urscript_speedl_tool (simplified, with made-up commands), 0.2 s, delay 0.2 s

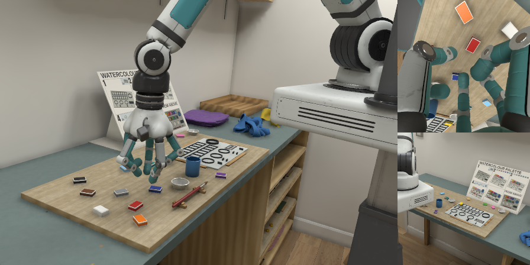R -93 299 708, -1 100 0, -61 0 79, 28, tips 0 -29 147, 26 -8 108, 11 15 146, -11 15 146, -26 -8 109. Base. Camera 406, 2 27 96, 100 -9 0

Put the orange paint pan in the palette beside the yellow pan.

speedl(in_tool([0.032, -0.057, 0.000, 0.00, 0.01, 0.36]), a=5)
rq_move(210)
set_thumb([0.000, 0.000, 0.000])
set_index([0.000, 0.000, 0.000])
set_middle([0.000, 0.000, 0.000])
set_ring([0.000, 0.000, 0.000])
set_little([0.000, 0.000, 0.000])
set_base([0.000, 0.000, 0.00])
